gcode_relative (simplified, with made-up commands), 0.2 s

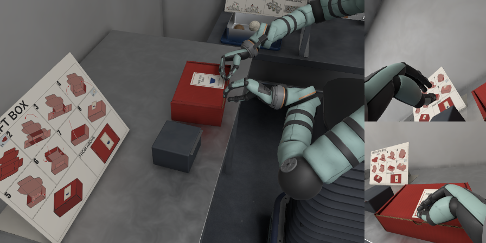R 493 -64 900, 1 82 -57, 100 -2 0, 0, tips 13 36 103, 18 44 105, 3 40 105. L 457 119 964, 84 9 -53, -51 -18 -84, 13, tips 13 -27 104, 17 -52 106, 3 -52 105. Base. Camera 363 893 1556, 21 -71 -67, -96 -28 -1

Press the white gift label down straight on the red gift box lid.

T1 G91 G1 X-2.2 Y-0.2 Z-8.5
T2 G91 G1 X0.0 Y0.0 Z0.0 A0.0 B0.0 C0.0 S13.1
